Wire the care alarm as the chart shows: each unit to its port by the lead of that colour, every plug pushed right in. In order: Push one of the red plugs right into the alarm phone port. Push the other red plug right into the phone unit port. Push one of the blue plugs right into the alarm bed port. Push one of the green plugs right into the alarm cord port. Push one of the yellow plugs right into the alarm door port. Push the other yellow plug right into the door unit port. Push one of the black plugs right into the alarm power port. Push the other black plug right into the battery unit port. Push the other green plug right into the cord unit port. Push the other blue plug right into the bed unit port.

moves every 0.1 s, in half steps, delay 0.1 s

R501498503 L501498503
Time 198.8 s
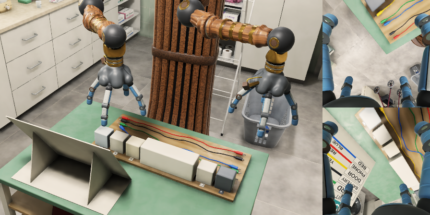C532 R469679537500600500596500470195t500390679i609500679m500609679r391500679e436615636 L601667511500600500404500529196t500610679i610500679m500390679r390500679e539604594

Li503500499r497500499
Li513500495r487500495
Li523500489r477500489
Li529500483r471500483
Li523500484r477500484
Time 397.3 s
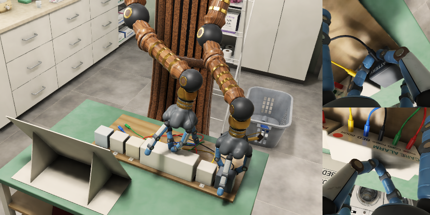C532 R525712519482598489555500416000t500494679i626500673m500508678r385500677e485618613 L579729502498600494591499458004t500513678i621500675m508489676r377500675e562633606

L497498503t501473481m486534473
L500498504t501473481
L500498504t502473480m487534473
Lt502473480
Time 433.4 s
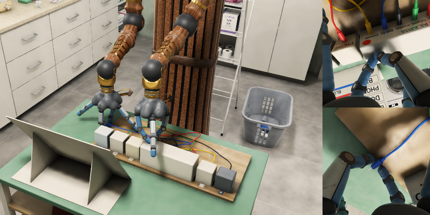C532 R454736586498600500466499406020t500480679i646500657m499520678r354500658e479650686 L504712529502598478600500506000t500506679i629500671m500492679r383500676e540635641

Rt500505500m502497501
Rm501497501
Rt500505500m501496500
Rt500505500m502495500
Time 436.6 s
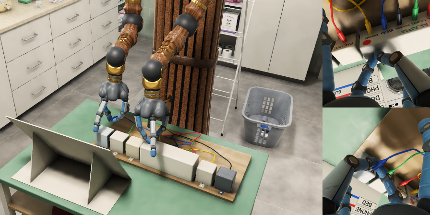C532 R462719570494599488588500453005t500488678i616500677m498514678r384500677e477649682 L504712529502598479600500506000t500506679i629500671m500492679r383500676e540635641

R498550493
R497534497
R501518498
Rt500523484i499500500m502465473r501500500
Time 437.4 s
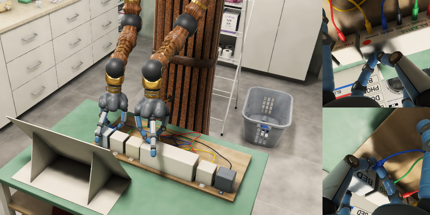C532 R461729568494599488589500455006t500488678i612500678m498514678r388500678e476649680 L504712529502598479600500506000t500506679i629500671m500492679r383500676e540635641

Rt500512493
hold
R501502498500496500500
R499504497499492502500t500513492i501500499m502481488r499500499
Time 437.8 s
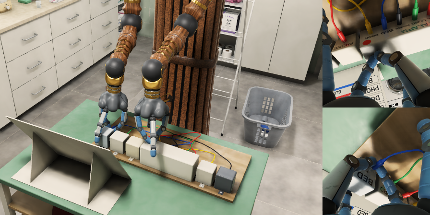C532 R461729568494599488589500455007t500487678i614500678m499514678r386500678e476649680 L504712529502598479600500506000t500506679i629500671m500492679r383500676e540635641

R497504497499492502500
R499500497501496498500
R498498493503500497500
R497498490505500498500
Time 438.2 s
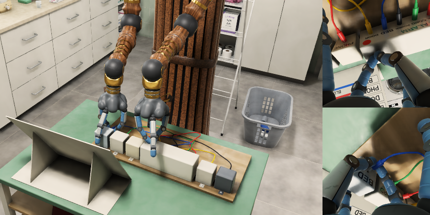C532 R460729567495599488591500459007t500487678i615500677m499514678r385500677e476649679 L504712529502598479600500506000t500506679i629500671m500492679r383500676e540635641

R496498488505500498500
R496498488
R495498490
R496498488t500515491m502478486
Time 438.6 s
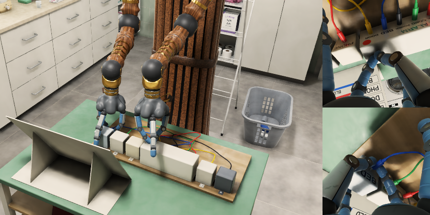C532 R460729565496600491591500459007t500487678i615500677m499514678r385500677e474648675 L504712529502598479600500506000t500506679i629500671m500492679r383500676e540635641

R496498488t500518489m501474482r499500500
Rt500520487m501470479
Rt500523484m501467475
Rt500526482m500464472
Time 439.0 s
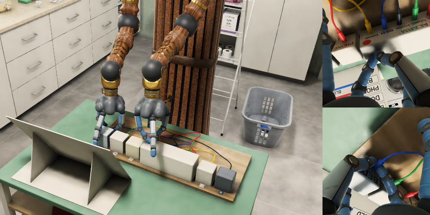C532 R459729564496600491591500459006t500488678i615500677m499513678r384500677e473648673 L504712529502598478600500506000t500506679i629500671m500492679r383500676e540635641

R500500500500500500500t500527480m500462469
hold
hold
Rt500526481
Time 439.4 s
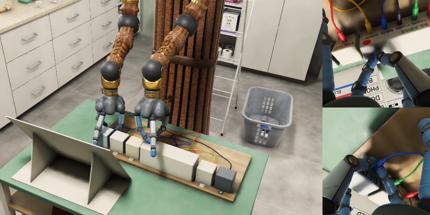C532 R459729564496600491591500459005t500488678i615500677m499513678r384500677e473648673 L504712529502598479600500506000t500506679i629500671m500492679r383500676e540635641

hold
R502500501
hold
Lt500494497m500509495
Lt500495496r501500501
Rt500516490m501475483
Rt500503499m500495498 Lt500494496
Rt500499500m500501500
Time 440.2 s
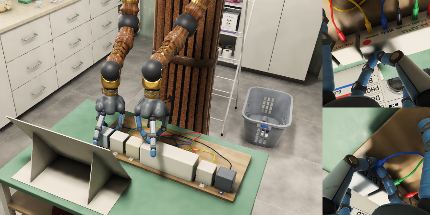C532 R459729565496600491591500459006t500488678i615500677m498514678r384500677e474648673 L504712529502598479600500506000t500507678i629500671m500493678r384500677e540635641

R500500500t500499500m500501500 Lm500509495
Rt500498499m500501499
Rt500498499m500502499
Rt500497499m500503499
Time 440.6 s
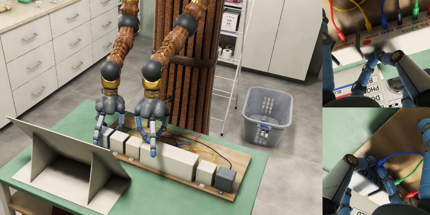C532 R459729565496600491591500459011t500486678i615500677m498516678r384500677e474648673 L504712529502598479600500506000t500507678i629500671m500493678r384500677e540635641

hold
hold
Rt500498501i513500494m501501501r488500494
R504498501t500498501i520500489r481500489
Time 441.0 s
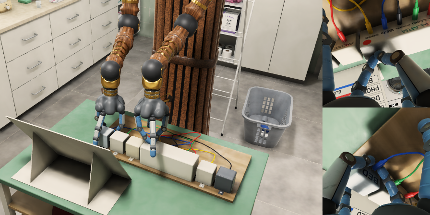C532 R459729564496600491591500459016t500483677i615500677m498519677r384500677e473648673 L504712529502598479600500506000t500507678i629500671m500493678r384500677e540635641

R507498505499502502500t500498501i523500486m501501501r481500488
R508498512497502501500t500498501i516500489r484500489
R512498519497502501500i511500491r488500491
R514500525497504501500i507500494r491500493
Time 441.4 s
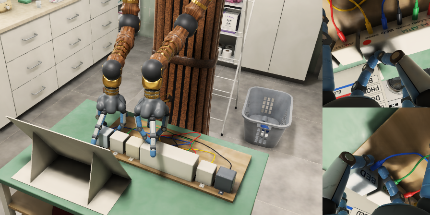C532 R460729566496599490591500458020t500480679i640500663m499520678r361500663e474649675 L504712529502598479600500506000t500507678i629500671m500493678r384500677e540635641

R514500520497504501500
R510500514
hold
hold
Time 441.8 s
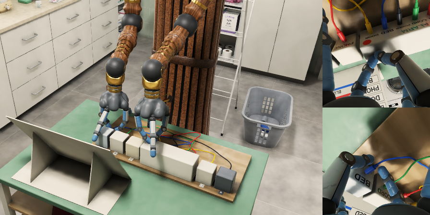C532 R462729570495599489590500456020t500480679i645500658m499520678r355500658e477649681 L504712529502598478600500506000t500507678i629500671m500493678r384500677e540635641

hold
hold
R503500499499502502500t500504500m501496500r499500499
R504500500501502503500t500505500
Rt500505500m500495500
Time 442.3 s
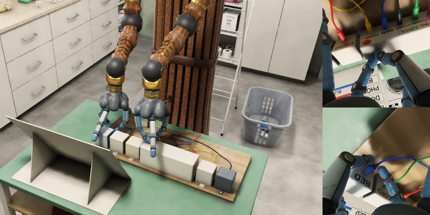C532 R462729570495599489590500456019t500481679i646500658m500519679r355500658e477649681 L504712529502598479600500506000t500507678i629500671m500493678r384500677e540635641

Rt500505500m500495500
Rt500505500m500495500
Rt500505500m500495500
Rt500505500m500495500
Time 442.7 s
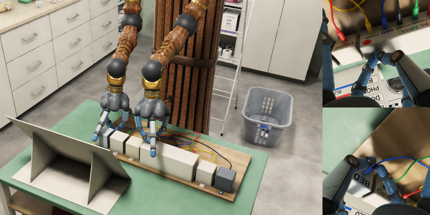C532 R462729570494599489589501455006t500487679i646500658m500514679r354500657e477649680 L504712529502598479600500506000t500507678i629500671m500493678r384500677e540635641

Rt500502499m500498499
Rt500511494i497500503m500485492r504500503
Rt500519488i493500506m500473482r507500506
Rt500524484i492500506m500466476r508500506
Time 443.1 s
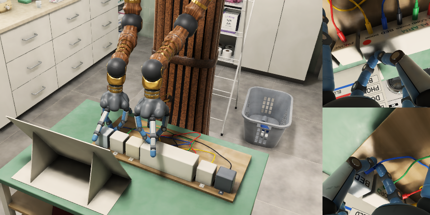C532 R462729570494599489589501455002t500490679i645500658m500512679r355500658e477649680 L504712529502598478600500506000t500507678i629500671m500493678r384500677e540635641

Ri492500506r508500506
Ri492500506r508500506
R499498497i492500505r508500505
R497498497499500497500i492500505r508500505
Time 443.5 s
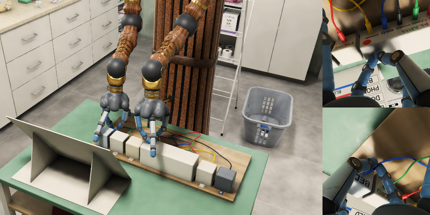C532 R462729570494599489589501455000t500491679i635500666m500510679r365500666e477649680 L504712529502598478600500506000t500507678i629500671m500493678r384500677e540635641

R496498494i492500505r508500505
R493498489i492500505r508500505
R495498485i491500505r508500505
R494498483r509500504
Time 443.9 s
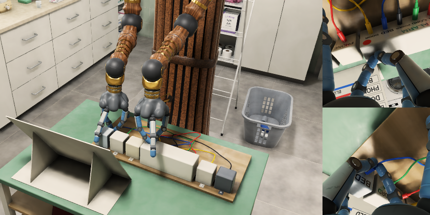C532 R462729570495599489589500455000t500491679i625500672m501510679r374500672e476649680 L504712529501598478600500506000t500507678i629500671m500493678r384500677e540635641

R494496481i495500502r508500504
R493496478i496500502
R494498481
hold
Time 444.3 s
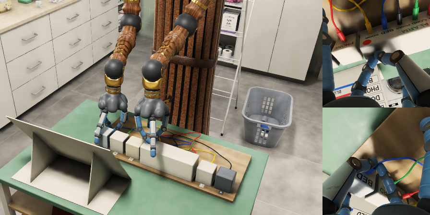C532 R461729568495599490589500455000t500491679i618500676m502510679r384500677e476649678 L504712529501598478600500506000t500507678i629500671m500493678r384500677e540635641

hold
hold
R498496489
R500496496
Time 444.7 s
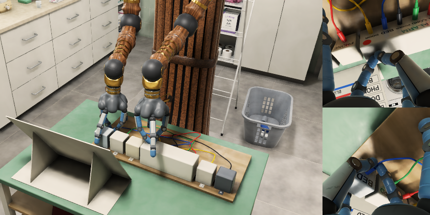C532 R461729568495599490589500455000t500491679i616500677m502510679r385500677e475649677 L504712529501598478600500506000t500507678i629500671m499493678r384500677e540635641

R502496501
R503496503
hold
hold
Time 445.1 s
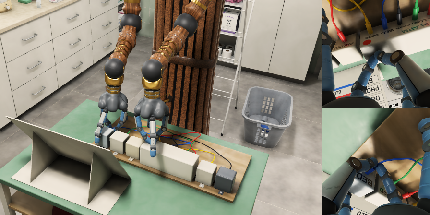C532 R461729569495599489589499455000t500491679i616500677m501510679r385500677e476649679 L504712529502598479600500506000t500507678i629500671m500493678r384500677e540635641

Rm499469477 L506498502t500493497
Rt500515489i507500496m499478484r492500496 L511472506t500498498i504500497m500504497r492500496
Rt500499497i517500490m499497495r481500489 L525440520t500507500i509500493m501494499r483500491
R501494503t500488501i528500482m499510500r477500486 L539420538t500516502i509500493m500487500r477500486e526516533
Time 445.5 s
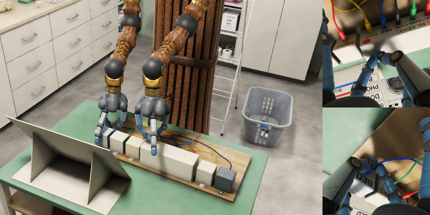C532 R461729568495599489589499455000t500490679i620500675m501510678r381500675e476649679 L505708530502598479600500506000t500508679i630500671m500492678r380500675e541636642

R503476503t500488501m498513501r481500487 L544428547t500513501i517500486m500486501r480500486e530518533
R503456503t500488501i513500490m498513502r487500490 L541444543r487500490e531516525
R504438501t500496500i504500496m499507501r491500493 L533464532r492500493
R501424503m500501501r495500496 L523478519i505500496
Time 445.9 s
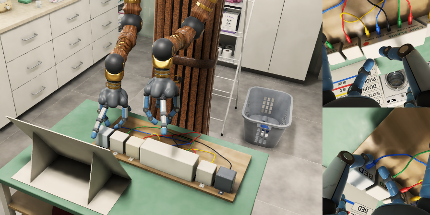C532 R461722569495599489589499455025t500477679i644500659m500522678r358500660e477649680 L514694539501598478600500506023t500522679i642500661m500479679r357500660e549641650

R504420512t500502500i502500498 L511488511i505500496
R505424526i504500496 Li503500497
R508430541
R508436552
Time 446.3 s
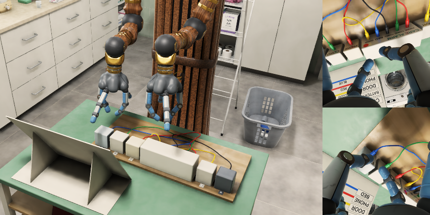C532 R462705572495599488589499455024t500478679i643500660m500522679r354500658e478649683 L515692540501598479600500506025t500522679i645500659m500478679r355500658e552642651

R508446552 Li503500497
R506456545
R507470533 L504500501
R505480521
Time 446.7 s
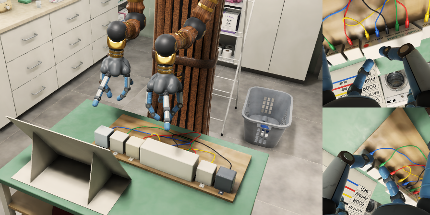C532 R463694582495599488589499455024t500478679i643500660m500522679r354500658e481650690 L515692541501598479600500506025t500522679i643500660m500478679r354500658e552642651

R502490511502500501500
hold
hold
hold
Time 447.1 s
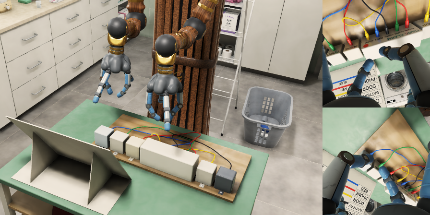C532 R463692584495599489589500455024t500478679i643500660m500522679r354500658e482650692 L515692540501598479600500506025t500522679i643500660m500478679r354500658e552642651

hold
hold
R503498503
L503500503
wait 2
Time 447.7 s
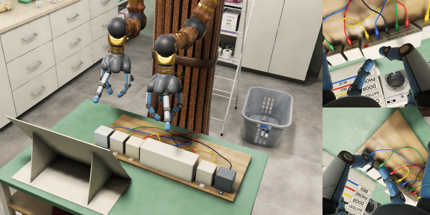C532 R464692584495599489589500455024t500478679i643500660m500522679r354500658e482650692 L516692541501598479600500506025t500522679i643500660m500478679r354500658e552642651

hold
hold
hold
hold
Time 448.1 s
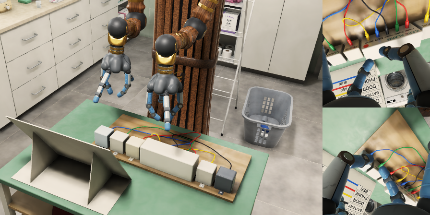C532 R464692584495599489589500455024t500478679i643500660m500522679r354500658e482650692 L516692541501598479600500506025t500522679i643500660m500478679r354500658e552642651

hold
hold
hold
